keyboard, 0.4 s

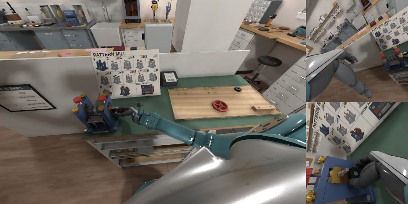R -204 452 330, -100 0 -7, -5 55 83, 33, tips 15 22 124, 23 69 125, 5 69 125. L -375 60 111, 0 100 0, 50 0 -87, 96, tips 15 12 123, 21 -106 124, 4 -106 125. Base. Head -30 48. Camera 1383, 0 74 67, 100 0 0

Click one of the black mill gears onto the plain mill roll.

R> d11 w1 x15 B 0 0 0.1
